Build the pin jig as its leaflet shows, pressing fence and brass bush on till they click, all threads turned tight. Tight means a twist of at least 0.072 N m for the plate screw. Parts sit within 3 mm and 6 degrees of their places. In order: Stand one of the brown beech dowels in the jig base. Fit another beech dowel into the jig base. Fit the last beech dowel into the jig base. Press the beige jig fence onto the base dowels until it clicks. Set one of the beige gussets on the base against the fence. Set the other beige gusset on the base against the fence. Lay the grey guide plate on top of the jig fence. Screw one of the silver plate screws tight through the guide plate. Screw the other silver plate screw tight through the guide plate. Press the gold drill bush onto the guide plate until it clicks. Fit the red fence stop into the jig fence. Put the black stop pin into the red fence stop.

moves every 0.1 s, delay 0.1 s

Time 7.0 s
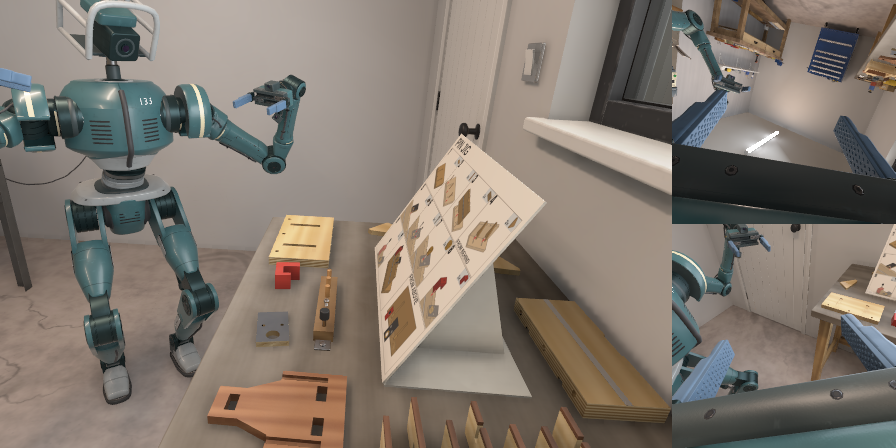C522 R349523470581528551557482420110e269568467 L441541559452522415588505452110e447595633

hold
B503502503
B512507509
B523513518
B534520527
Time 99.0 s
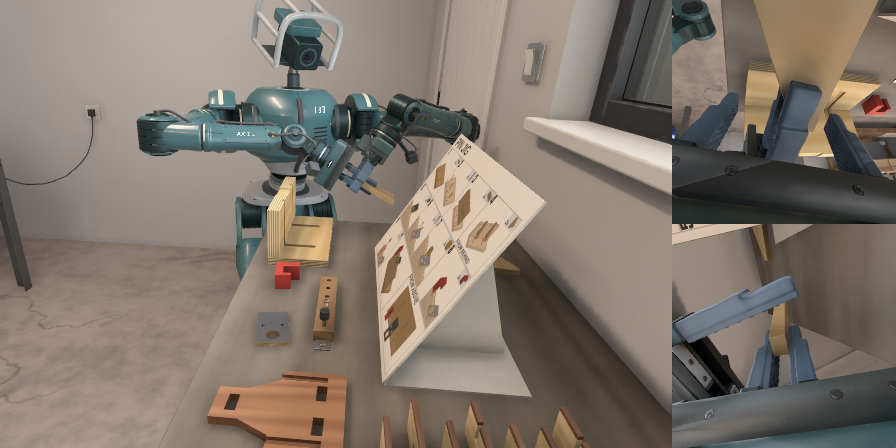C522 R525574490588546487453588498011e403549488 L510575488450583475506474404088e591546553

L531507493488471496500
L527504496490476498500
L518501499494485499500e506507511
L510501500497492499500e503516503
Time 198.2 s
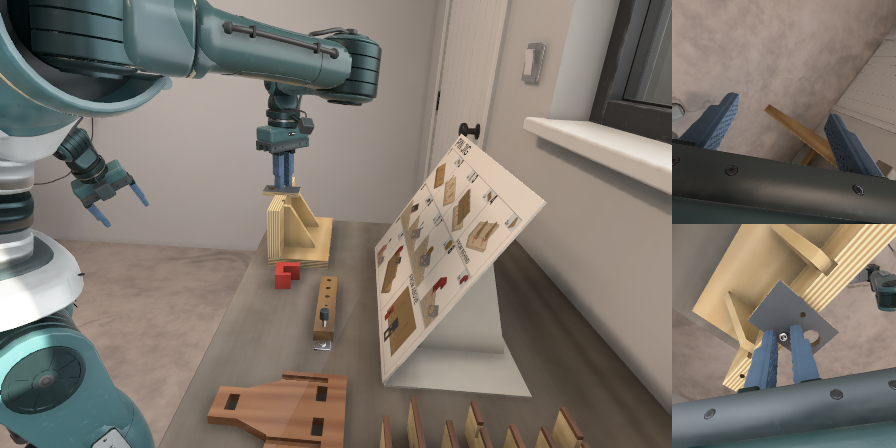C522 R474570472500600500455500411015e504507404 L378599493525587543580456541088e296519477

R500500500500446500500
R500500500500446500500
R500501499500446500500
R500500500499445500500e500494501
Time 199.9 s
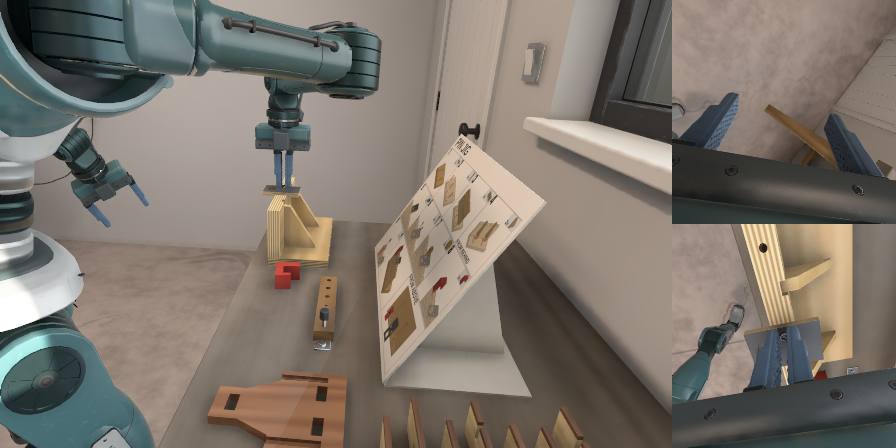C522 R474570472500600500600500499008e504505404 L378599493525587543580456541088e296519477

R500500500500534499500
R500500500500549499500
R500500500500554500500
R500500500501554500500e501500499
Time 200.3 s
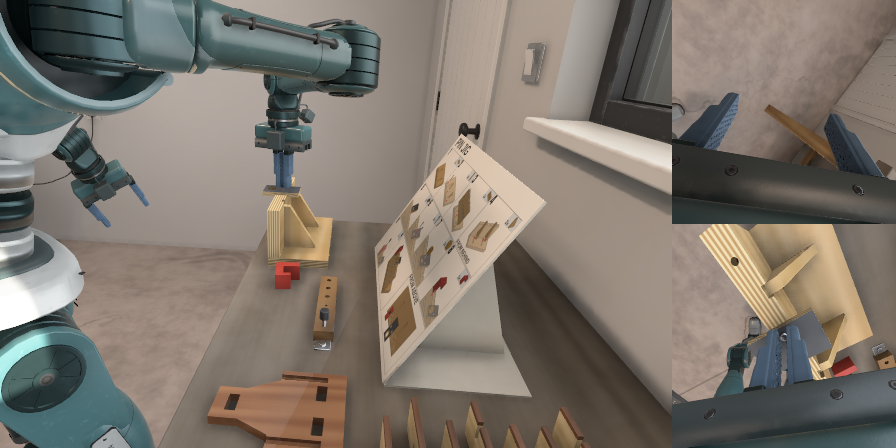C522 R474570472500600500585500448008e504505404 L378600493525587543580456541088e296519477

R500500500501554500500
R500500500500555500500
R500500500500555500500
R500500500500555500500e500501500
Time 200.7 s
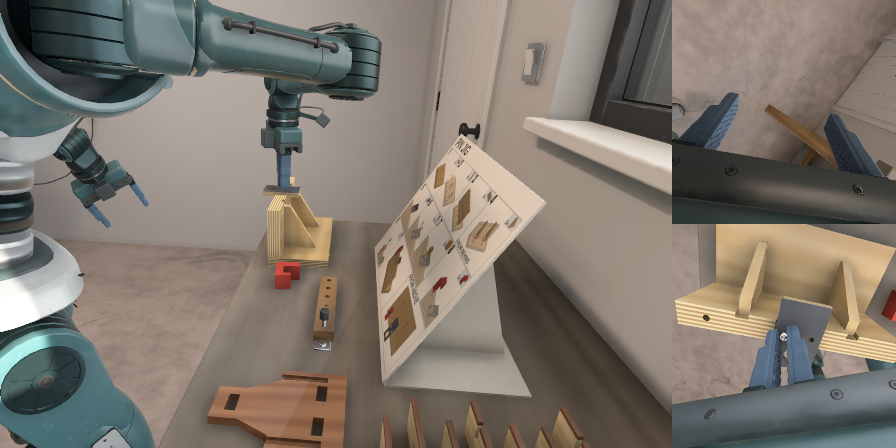C522 R474570472500600500530500405008e504506404 L378599493525587543580456541088e296519477

R500500500500555500500
R500500500500555500500
R500500500500555499500
R500500500500554499500e500501499
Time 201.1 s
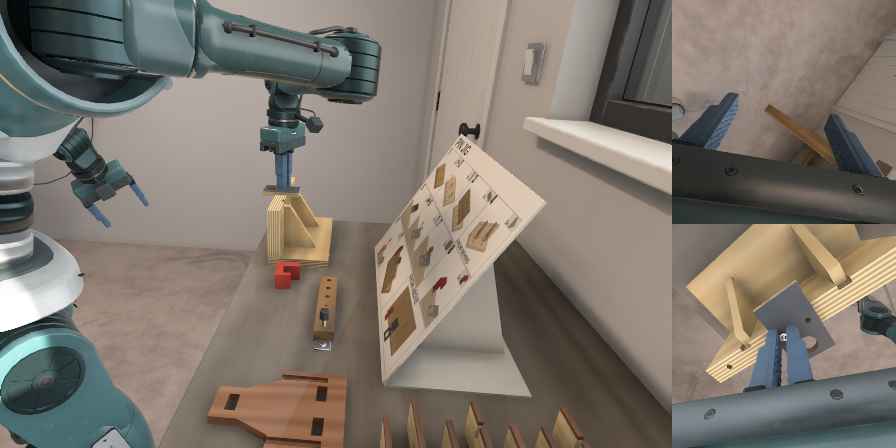C522 R474570472499600500450500413008e504507404 L378599493525587543580456541088e296519477

R499500500501554500500
R500500500501555500500
R500500500500555500500e499502501
R500500500500555500500
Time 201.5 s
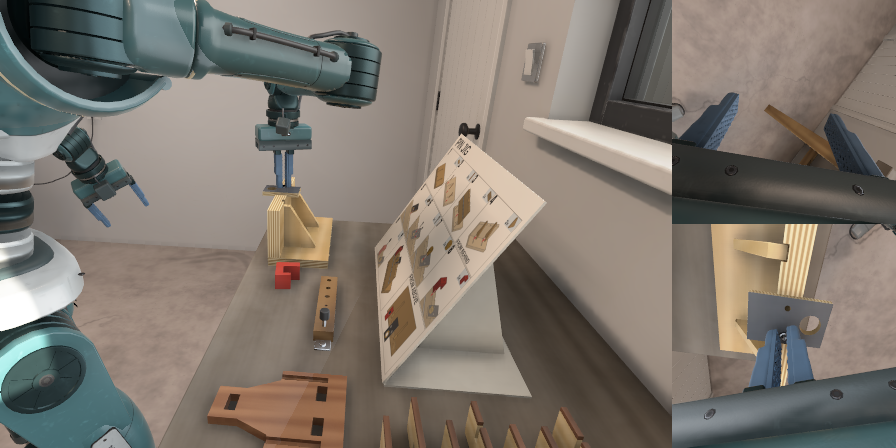C522 R474570472500600501403500477008e504508403 L378599493525587543580456541088e296519477

R500500500500554500500
R500500499501554500500e500503500
R500500500501555500500
R500500500500555500500
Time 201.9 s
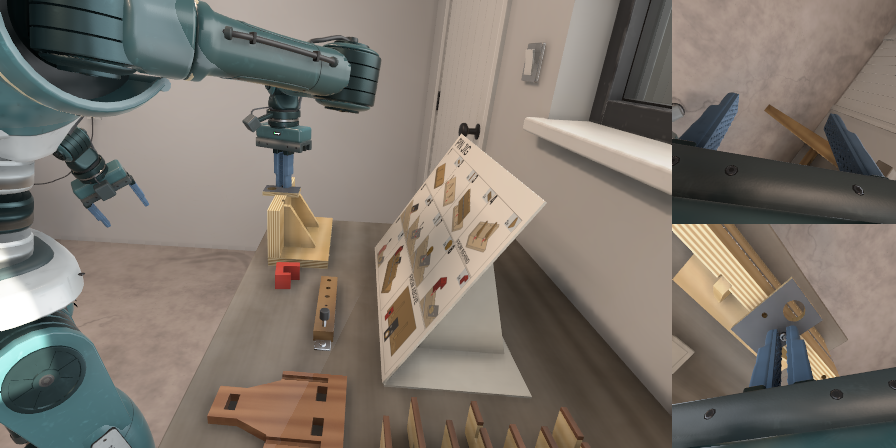C522 R474570472500600500416500555008e504510403 L378600493525587543580456541088e296519477

R500500500500555500500e500502499
R500500500500555499500
R500500500500554499500
R500500500501554500500
